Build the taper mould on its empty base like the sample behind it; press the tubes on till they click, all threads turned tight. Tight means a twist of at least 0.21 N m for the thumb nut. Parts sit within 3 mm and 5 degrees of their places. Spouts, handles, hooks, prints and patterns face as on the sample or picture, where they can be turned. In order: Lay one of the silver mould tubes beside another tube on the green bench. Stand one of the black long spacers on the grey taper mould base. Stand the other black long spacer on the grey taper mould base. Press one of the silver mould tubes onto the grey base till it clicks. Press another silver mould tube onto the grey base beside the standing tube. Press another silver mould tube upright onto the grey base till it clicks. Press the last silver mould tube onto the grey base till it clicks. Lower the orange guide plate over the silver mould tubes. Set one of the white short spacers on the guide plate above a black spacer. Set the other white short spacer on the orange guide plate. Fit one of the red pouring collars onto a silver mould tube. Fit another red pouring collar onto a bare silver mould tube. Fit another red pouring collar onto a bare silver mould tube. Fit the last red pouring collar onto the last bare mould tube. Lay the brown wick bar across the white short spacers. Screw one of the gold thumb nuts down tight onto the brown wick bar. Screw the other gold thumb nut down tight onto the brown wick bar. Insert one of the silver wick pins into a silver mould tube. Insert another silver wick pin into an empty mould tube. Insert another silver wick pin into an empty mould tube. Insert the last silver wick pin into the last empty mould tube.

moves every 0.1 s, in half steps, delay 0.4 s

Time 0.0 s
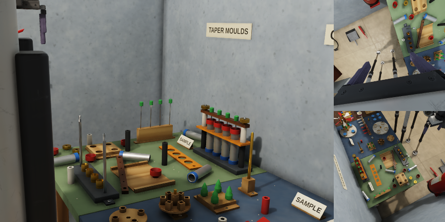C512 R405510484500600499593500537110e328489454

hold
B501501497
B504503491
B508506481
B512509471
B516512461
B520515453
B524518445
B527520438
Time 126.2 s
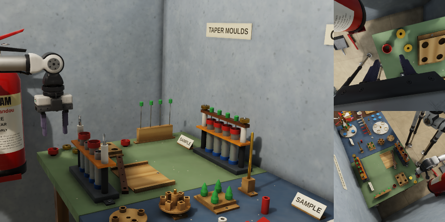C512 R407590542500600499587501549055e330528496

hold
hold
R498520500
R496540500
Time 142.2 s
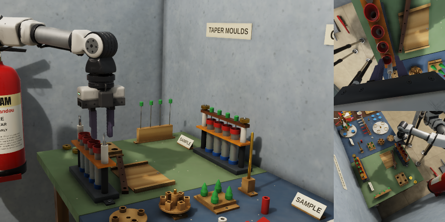C512 R459567482500600499590501543027e374504513

R514590534502518500500
R508580519502514498500
R503566508500512498500
R502544502500508500500
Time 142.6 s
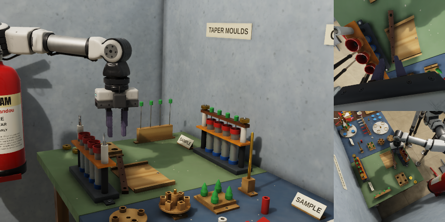C512 R466577498499600499596501529027e378513517

R502522500
hold
hold
hold
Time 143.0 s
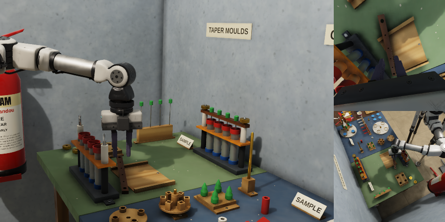C512 R467593502499600499598501520027e380520518

hold
R500516500
R500532500
R500542500
R500540500
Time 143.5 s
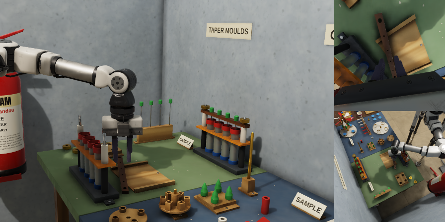C512 R467594502499600499598501519027e380521518

R498532500
R498524500
R500514500
hold
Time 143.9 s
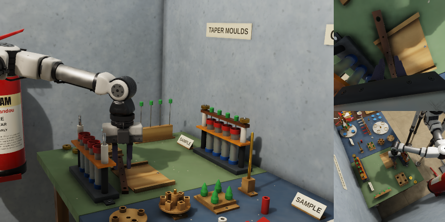C512 R467601502499600499598501519027e381524518

R500500500
R500498500500500498481
hold
R500500500
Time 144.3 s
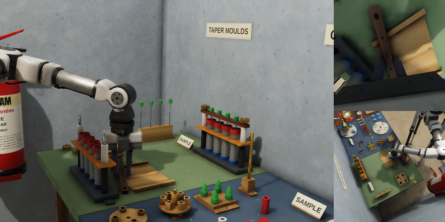C512 R467605501499600499598501519027e381526519

hold
hold
hold
hold
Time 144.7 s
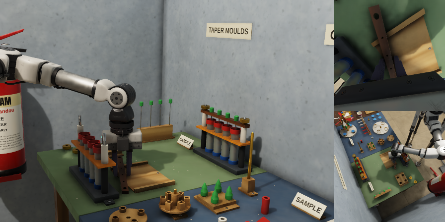C512 R467605501500600499598500519027e381526518

hold
R500472500e494490499
R500440500500498500500e494476497
R498410498498490500500
R495396495496482500500
R487388490494474497500
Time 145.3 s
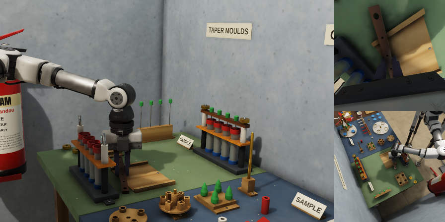C512 R467604501500600499598500519017e380525518

R478388485494470497500
R465394475494470497500
R454404468494472499500
R442426463494480499500
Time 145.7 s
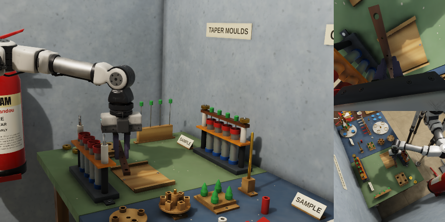C512 R467586501501600498596500527017e377516517

R438448460496488500500
R444474465
R455494472
R476504485
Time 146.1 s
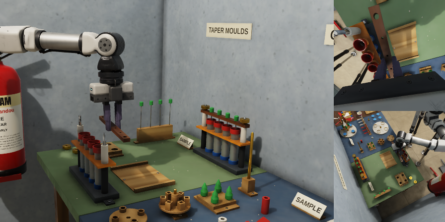C512 R459565496503600495589499546017e366507512

R491504495
hold
hold
hold
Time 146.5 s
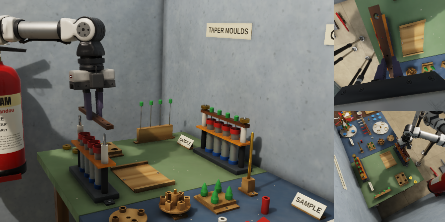C512 R449560489504600494587500549017e357506509

R502502500
R500508500
R500512500
R500512500
R500510500
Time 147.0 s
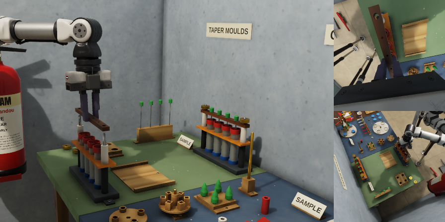C512 R448560489504600493587500549017e357506509

R500512500
R500512500
R500510500
hold
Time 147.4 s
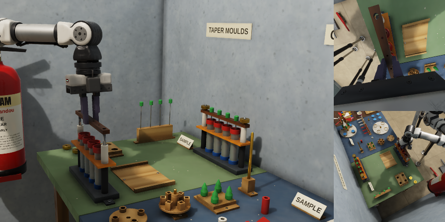C512 R448563489504600493587500549017e357507509

hold
hold
R500512500
R500526500
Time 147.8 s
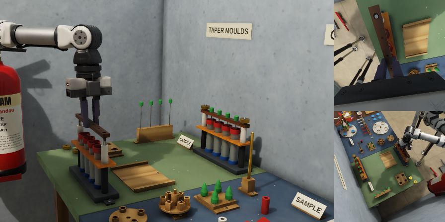C512 R448565489504600493587500549017e357508509

R500530500
R500522500
R500512498
hold
hold
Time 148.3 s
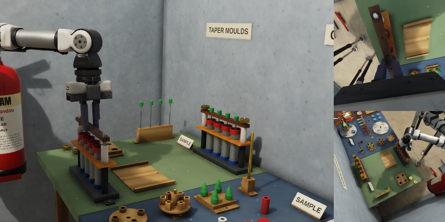C512 R448569489504600493587500549017e357509510

hold
R500500502500500500515
hold
hold
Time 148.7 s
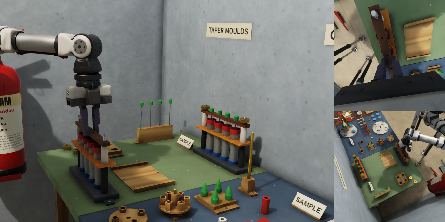C512 R448570488504600493587500549017e357510510

hold
hold
hold
R500484498
R500458498
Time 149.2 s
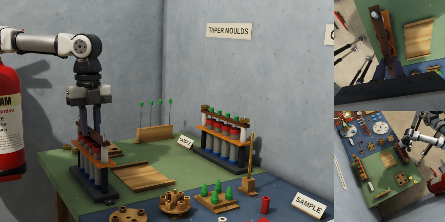C512 R448570489504600493587500549032e357510510

R494438517500492500518
R480436550502478502500
R468452583502464502500
R459478602502460502500
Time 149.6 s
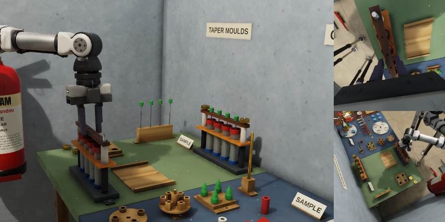C512 R448567488504600493587500549032e357509510

R456502609502458502500
R456516609502458502500
R458528608502458502500
R459538606504460502500
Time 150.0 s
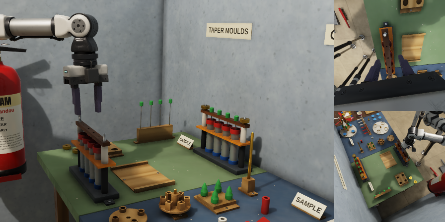C512 R443557503504600495575500566050e350505505

R459550602504460502500
R462560596502460502500
R467572587502460502500
R470584577501460504500
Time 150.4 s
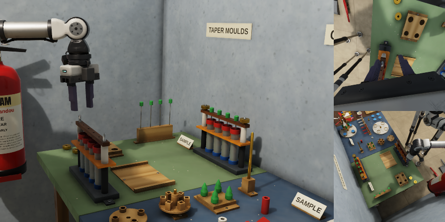C512 R434562525504600497553501585050e345507503

R476592562501460504500
R484594544502462502500
R491586527502468502500
R496572514502476502500
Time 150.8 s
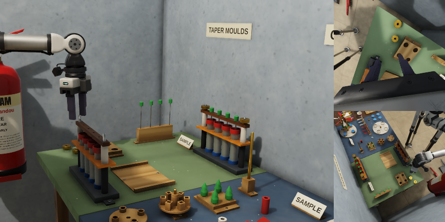C512 R426576543502600498527501596050e344513504

R499548506502484502500
R500522500
hold
hold
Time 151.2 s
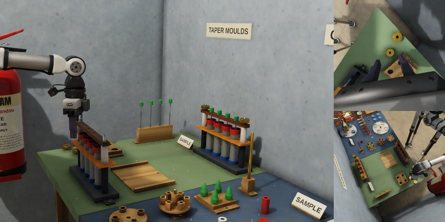C512 R423594549500600499504501600050e346521506

hold
R500522500
R500542500
R500548500
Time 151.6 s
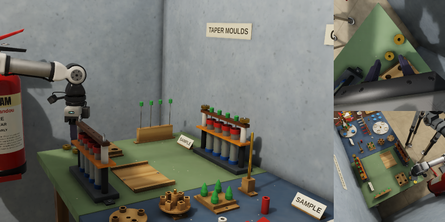C512 R423596549499600499501501600050e346522507

R500536500
R500520500
R500508500
hold
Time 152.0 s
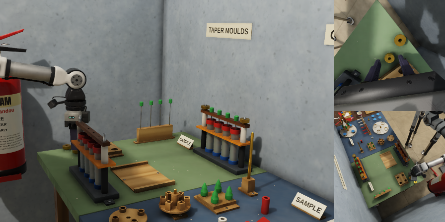C512 R423603549499600499501501600050e346525507

R500500500500500498468
hold
hold
hold
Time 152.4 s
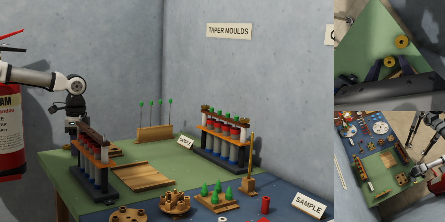C512 R423605549499600500501501600050e346526507

hold
hold
hold
hold
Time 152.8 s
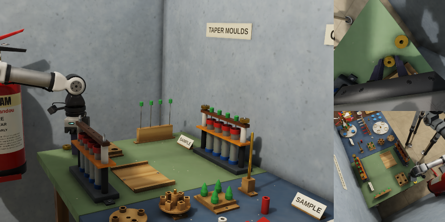C512 R423605549500600500501500600027e346526507

R500472500
R500444500500498500500
R502422496500488500500
R503420488500474500500
R506424481500466500500
R510428471500462500500
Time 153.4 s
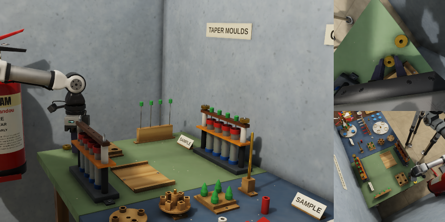C512 R423600549500600500501500600027e346524507

R513434461500460500500
R514438453500460500500
R514442449498460500500
R517444446498462500500
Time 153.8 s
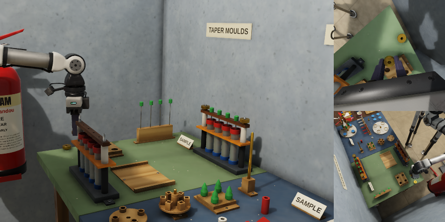C512 R425585546500600500479500598027e345515505

R519448444500462500500
R519452442500460500500
R518456438498460500500e501478492
R518458436498460500500e500500500
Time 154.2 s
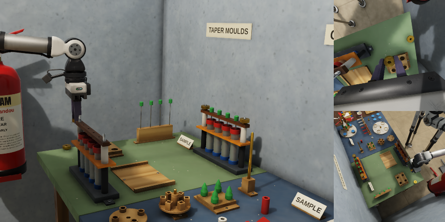C512 R428572536500600500453500588027e344506502

R520462436500460500500e502496500
R520468436500462500500e508492501
R517482442500466500500e507506507
R514496453498472500500e507512509
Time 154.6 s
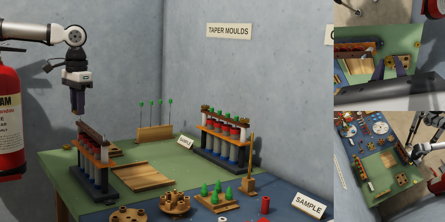C512 R432563523500600500430500572027e344501500

R509502475498484500500
hold
R500500498
hold
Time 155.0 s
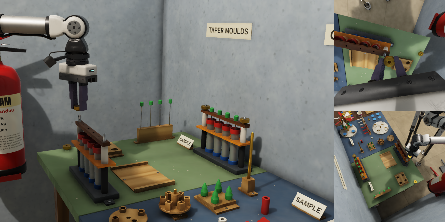C512 R435559512500600500415500553027e346501501

R500502500
R502504500
R502508500
R500512500
R500512500
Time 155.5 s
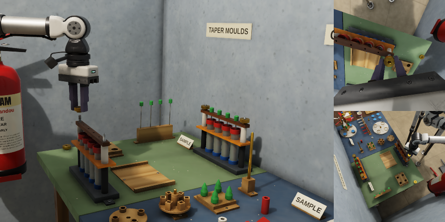C512 R436559511500600499414500551027e346501501

R500512500
R500512500
R500512500
hold
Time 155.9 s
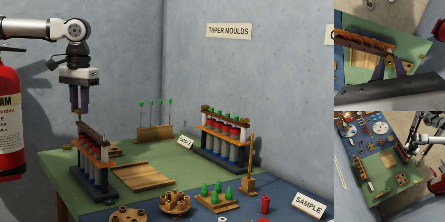C512 R436561511500600499414500551027e346502502

hold
hold
R500508500
R500514500
